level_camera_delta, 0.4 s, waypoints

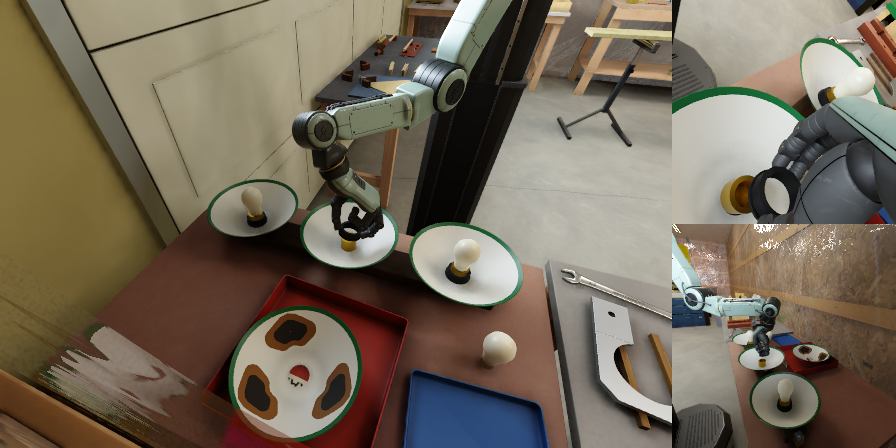R 35 523 543, -19 98 -8, 98 18 -11, 45, tips 20 24 148, 31 88 150, 8 88 150, -14 52 67. Base. Camera 1460, 0 69 73, 100 1 0

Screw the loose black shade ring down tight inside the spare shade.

R500522518511491496485t502527493i498486497m500486496r500500500 B500500500
